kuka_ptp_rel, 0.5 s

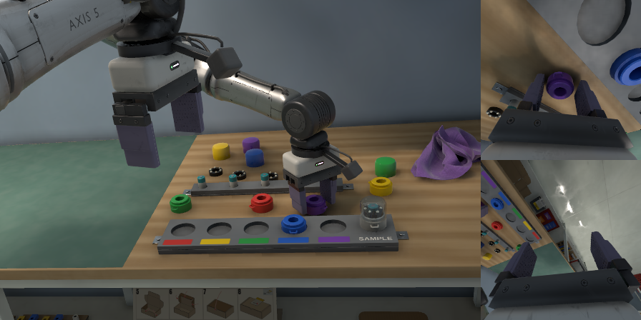R joints 79 11 -83 101 80 -97 89, 446 50 292, 0 0 -100, 0 -100 0, 94. L joints 30 46 -43 79 54 -80 -20, 505 403 23, 0 0 -100, -64 -77 0, 54. Torso joints 461. Base. Camera 772 -411 500, -41 82 -41, 91 40 -11

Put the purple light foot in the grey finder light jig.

L: PTP_REL {A1 0.02, A2 -0.04, A3 -0.01, A4 -0.12, A5 0.02, A6 0.05, A7 -0.09}
L: GRIP(38.8)
